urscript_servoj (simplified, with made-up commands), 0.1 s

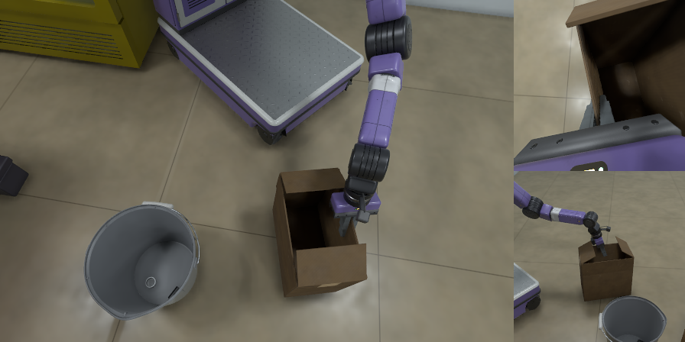R joints 3 34 64 71 -22 -72 -26, 786 -375 235, 26 -18 -95, -59 -81 -1, 6. Torso joints 16. Camera 785 -725 1047, -33 32 -89, 67 75 2
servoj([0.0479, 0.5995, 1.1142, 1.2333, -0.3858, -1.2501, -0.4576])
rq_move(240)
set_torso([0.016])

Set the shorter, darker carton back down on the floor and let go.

servoj([0.0551, 0.5973, 1.1086, 1.2056, -0.3936, -1.2263, -0.4491])
rq_move(255)
